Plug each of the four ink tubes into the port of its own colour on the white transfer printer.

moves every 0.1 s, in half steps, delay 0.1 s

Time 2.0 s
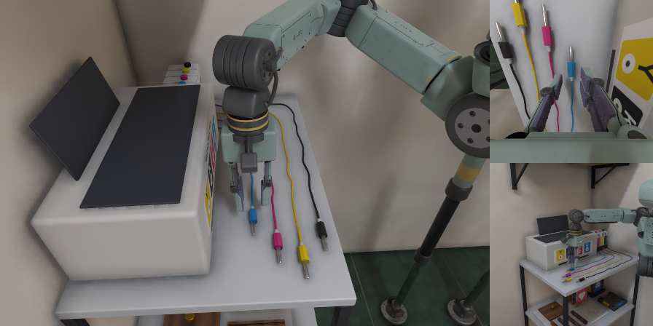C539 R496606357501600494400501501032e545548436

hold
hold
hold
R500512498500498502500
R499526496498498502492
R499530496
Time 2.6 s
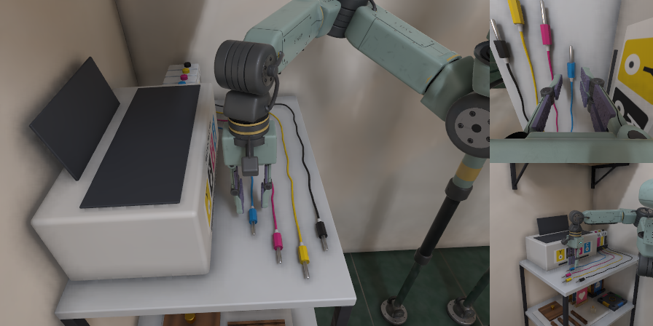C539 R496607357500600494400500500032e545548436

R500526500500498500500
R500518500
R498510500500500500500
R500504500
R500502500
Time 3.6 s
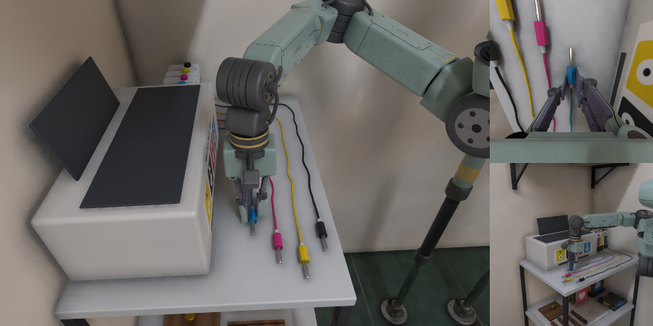C539 R495613357500600494400500499015e544551437

hold
hold
hold
hold
hold
R501482506500506500500
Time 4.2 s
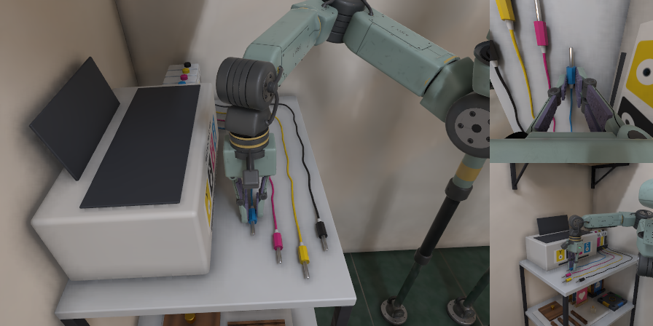C539 R495613357500600494400500499014e544551437

R502466514500514500500
R506458529500534500500
R509460545500552500500
R510466555500560500500e548488527
R511474559500562500500e545508530
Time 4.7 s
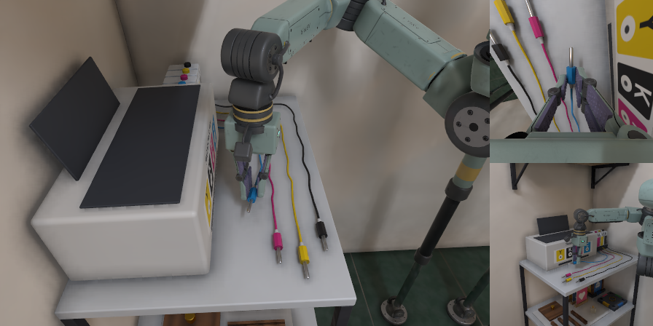C539 R497604365497600494404499528014e551546440

R509480559500562498500
R509484561500562498500
R509486563500562500500
R509490563500562500500e550500521
R507492564502562500500e540518522
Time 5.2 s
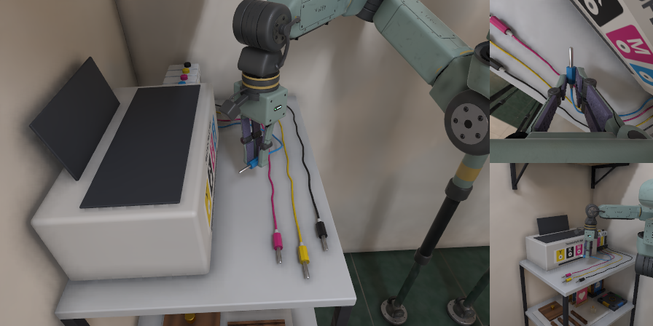C539 R500599383495600496440500580014e568544448

R503496564502562500500
R501498563500562500500
R500500557500560500500
R498502545500548500500
R495502535500536500500
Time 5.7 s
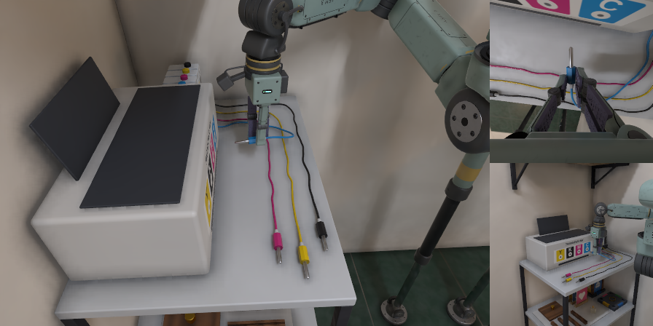C539 R501598397494600499487500599014e577544450

R491504522500520500500
R488506514502508500500
R493504505
R498502502
hold
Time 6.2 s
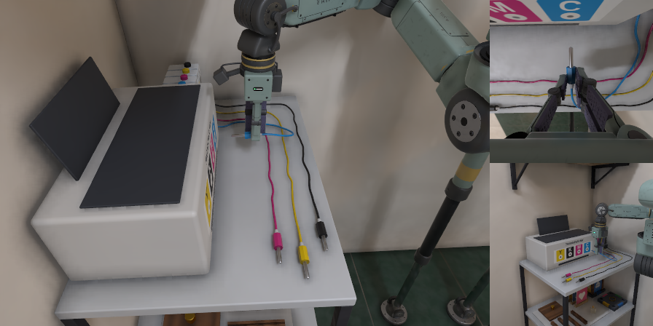C539 R499599402494600500500500600014e578543450

hold
hold
R488500500498500500500
R476500500
R469500498
R471500498
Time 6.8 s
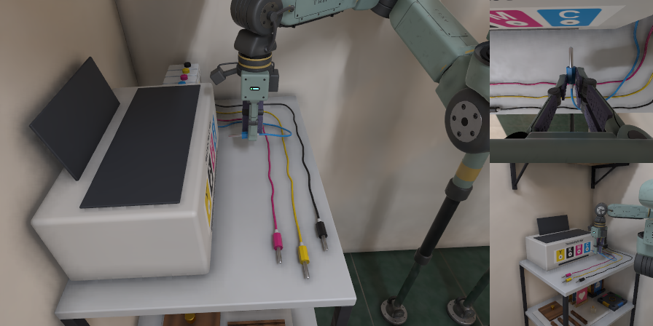C539 R495599402494600499500501600014e575543450

R474500500
R478500501
R480500499
R484500498
R490500499
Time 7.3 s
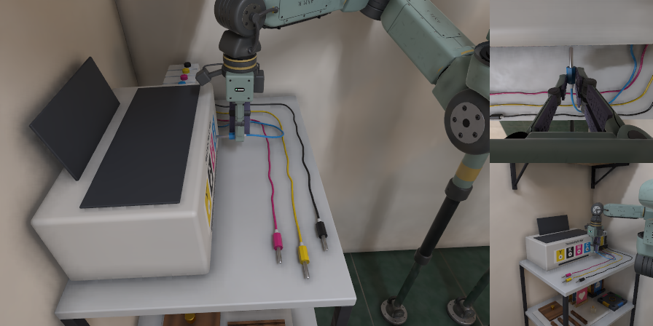C539 R489599402494600500500500600014e571544448

hold
hold
hold
R492500499
R482498499
R478500499
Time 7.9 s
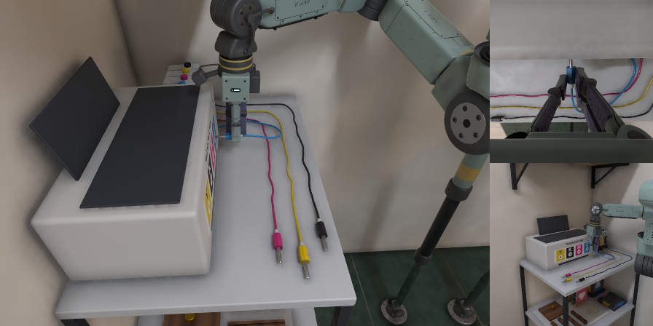C539 R487599402494600500500500600014e568544447

R476500500
R472500500
R472500500
R470500500
R468502501
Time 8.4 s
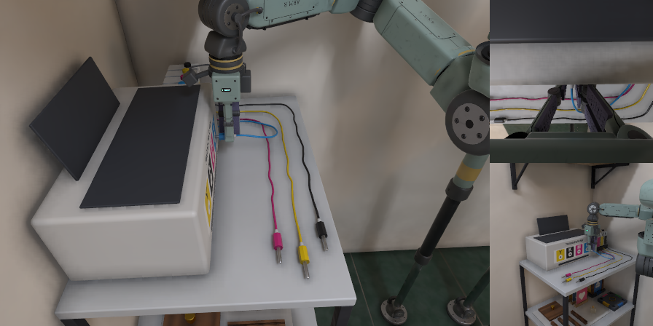C539 R484599402496600500500500600014e565544446

R474502500
hold
hold
hold
R494500501
R504502499
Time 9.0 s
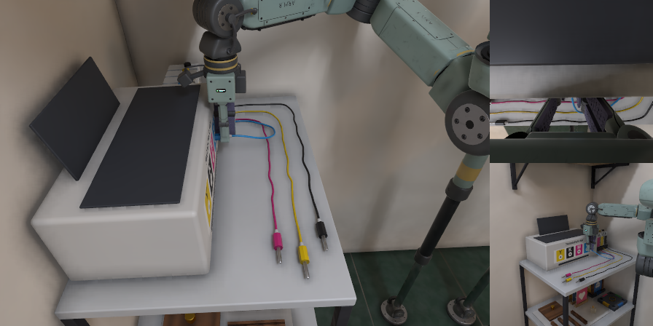C539 R482599401496600500500500600014e563544446

R506500501
hold
hold
R500500500
hold
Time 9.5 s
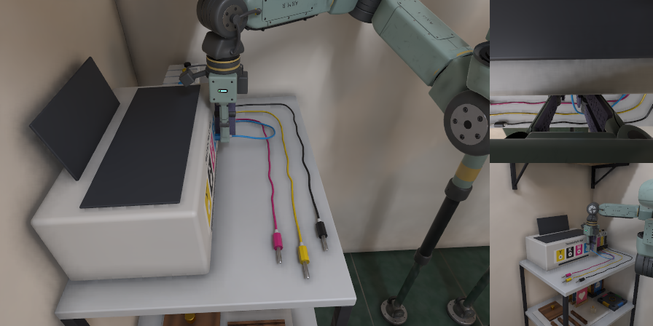C539 R482599401493600500500500600014e565544446

hold
hold
R502500500500500500517
hold
hold
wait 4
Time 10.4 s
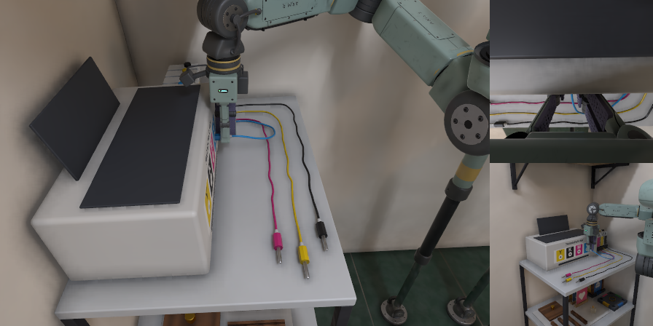C539 R482599401494600500500500600023e565544446

hold
hold
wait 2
R515484492
R529468480500496500500e509502505
R540464454500472500500e497520507
